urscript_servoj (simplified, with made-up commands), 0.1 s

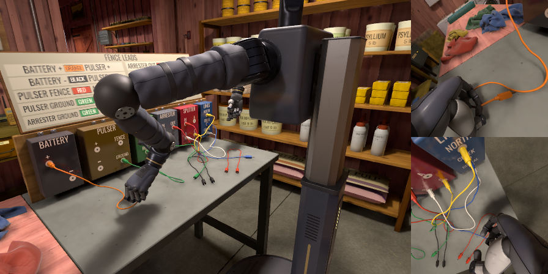R joints 80 70 -94 117 -79 63 -72, 407 -189 194, -27 83 -48, 29 -41 -87, 16, tips 17 25 106, 17 69 108, 7 43 74, -10 41 66, -22 39 59. L joints 68 67 -117 118 -145 88 -15, 359 415 22, 13 0 -99, 3 -100 0, 0, tips 17 -40 105, 19 -50 108, 6 -45 63, -10 -43 56, -22 -42 51. Torso joints 783. Base. Camera -259 781 471, 61 -72 -31, -77 -64 -2
right: servoj([1.3875, 1.2218, -1.6419, 2.0483, -1.3873, 1.1061, -1.2543])
right: rq_move(211)
right: set_thumb([0.017, 0.025, 0.106])
right: set_index([0.017, 0.069, 0.108])
right: set_middle([0.007, 0.043, 0.074])
right: set_ring([-0.010, 0.041, 0.066])
right: set_little([-0.022, 0.039, 0.059])
left: servoj([1.1937, 1.1780, -2.0479, 2.0594, -2.5293, 1.5272, -0.2612])
left: rq_move(255)
left: set_thumb([0.017, -0.040, 0.105])
left: set_index([0.019, -0.050, 0.108])
left: set_middle([0.006, -0.045, 0.063])
left: set_ring([-0.010, -0.043, 0.056])
left: set_little([-0.022, -0.042, 0.051])
set_torso([0.783])
set_base([0.000, 0.000, 0.0000])

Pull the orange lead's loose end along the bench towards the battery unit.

right: rq_move(210)
right: set_index([0.017, 0.070, 0.108])
right: set_little([-0.021, 0.039, 0.059])
left: servoj([1.1585, 1.1625, -2.0708, 2.0275, -2.5342, 1.5039, -0.1918])
left: set_thumb([0.019, -0.047, 0.101])
left: set_index([0.021, -0.041, 0.102])
left: set_little([-0.021, -0.041, 0.051])
set_base([0.000, 0.000, -0.0003])
